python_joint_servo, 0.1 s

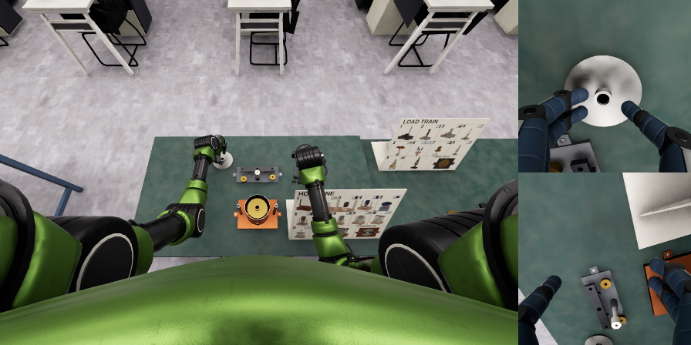R joints -11 -9 115 -16 -68 -156, 461 -173 181, 0 0 -100, -98 20 0, 102, tips 0 -60 145, 12 59 147, -12 59 147. L joints 0 13 66 17 -42 153, 599 197 44, 0 0 -100, 95 -31 0, 38, tips 0 28 145, 12 -27 147, -12 -27 147. Torso joints 805. Base. Head 0 66. Camera 93 0 968, 41 0 -91, 0 -100 0
right.servo_j([-0.197, -0.166, 2.003, -0.272, -1.191, -2.726])
right.gripper.move(0.102)
right.move_thumb(0.000, -0.060, 0.145)
right.move_index(0.012, 0.059, 0.147)
right.move_middle(-0.012, 0.059, 0.147)
left.servo_j([-0.005, 0.227, 1.151, 0.298, -0.726, 2.675])
left.gripper.move(0.038)
left.move_thumb(0.000, 0.028, 0.145)
left.move_index(0.012, -0.027, 0.147)
left.move_middle(-0.012, -0.027, 0.147)
torso.move(0.805)
base.move(0.000, 0.000, 0.000)
head.move(-0.002, 1.149)

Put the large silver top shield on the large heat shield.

right.gripper.move(0.103)
left.servo_j([-0.007, 0.248, 1.076, 0.307, -0.672, 2.659])
left.move_index(0.012, -0.026, 0.147)
left.move_middle(-0.012, -0.026, 0.146)
